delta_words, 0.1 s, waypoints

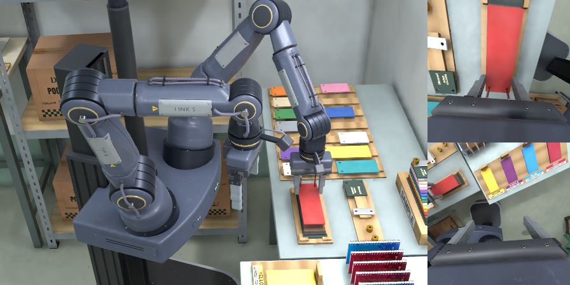R 37 857 966, 0 100 0, -34 0 -94, 110. L 228 1136 1259, 0 100 0, -100 0 0, 57. Base. Camera 1170, -2 61 80, 100 4 0

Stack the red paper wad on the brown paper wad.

R away 1 L down 12 tipaway 0 close 10 B500500500
